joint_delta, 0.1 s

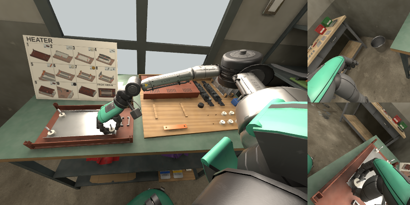R joints 102 56 -108 117 -81 39 156, 429 -80 29, 0 1 -100, 23 97 1, 21, tips 15 29 124, 24 65 126, 6 64 125, -10 42 56, -22 42 51. L joints 87 112 -69 137 68 -75 62, 378 424 166, -1 0 -100, -85 -52 1, 96, tips 15 12 123, 21 -106 124, 4 -106 125, -13 -107 122, -28 -104 102. Torso joints 216. Base. Head -35 37. Camera 140 -50 449, 55 -46 -70, -57 -82 9

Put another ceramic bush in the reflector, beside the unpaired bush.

R500500500500500500500504t500498500i500502500m500503500r500500503l500498504 B500500500
